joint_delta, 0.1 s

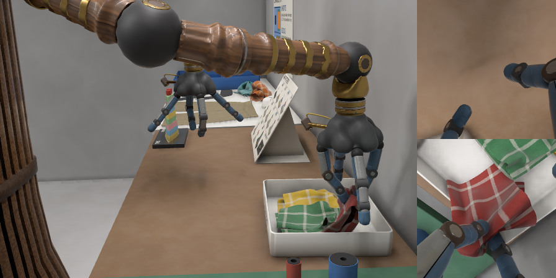R joints 32 66 -87 62 67 -80 30, 830 -252 133, 2 0 -100, 100 1 2, 1, tips 0 -9 180, 116 0 177, 0 12 182, -116 0 177. L joints 67 69 -112 130 60 -87 -2, 470 235 174, 0 0 -100, -34 94 0, 70, tips 0 45 179, 144 0 159, 0 -45 179, -146 0 158. Torso joints 495. Base. Camera 589 -1220 522, -6 97 -26, 100 5 -4

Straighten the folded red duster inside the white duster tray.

R506505503514506481504499t500528481i500500500m500457468r500500501 L500500500500500500500501t500500500i503500497m500501500r501500500 B500500500
